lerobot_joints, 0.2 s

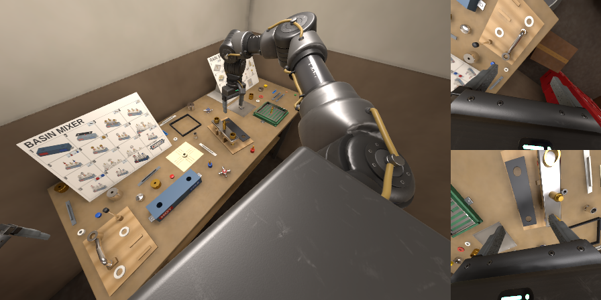R joints 105 44 -127 65 -71 21 115, 585 -508 158, 0 0 -100, 9 100 0, 92. L joints 127 44 -126 134 -66 13 -150, 400 300 232, 0 0 -100, -58 81 0, 110. Torso joints 755. Base. Camera 106 -47 644, 47 -40 -79, -65 -76 0
{"right_j1.pos": 105.3, "right_j2.pos": 44.5, "right_j3.pos": -126.6, "right_j4.pos": 65.0, "right_j5.pos": -71.0, "right_j6.pos": 20.6, "right_j7.pos": 115.4, "right_grip.pos": 83, "left_j1.pos": 127.4, "left_j2.pos": 43.9, "left_j3.pos": -126.3, "left_j4.pos": 134.2, "left_j5.pos": -65.7, "left_j6.pos": 12.6, "left_j7.pos": -150.0, "left_grip.pos": 100, "t1.pos": 755.1, "forward.pos": 0.0, "left.pos": 0.0, "turn_left.pos": 0.0}

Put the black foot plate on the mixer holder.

{"right_j1.pos": 102.3, "right_j2.pos": 45.1, "right_j3.pos": -125.6, "right_j4.pos": 65.2, "right_j5.pos": -68.5, "right_j6.pos": 19.1, "right_j7.pos": 116.0, "right_grip.pos": 58, "left_j1.pos": 127.4, "left_j2.pos": 44.0, "left_j3.pos": -126.3, "left_j4.pos": 134.3, "left_j5.pos": -65.7, "left_j6.pos": 12.6, "left_j7.pos": -150.0, "left_grip.pos": 100, "t1.pos": 755.1, "forward.pos": 0.1, "left.pos": 0.0, "turn_left.pos": 0.0}
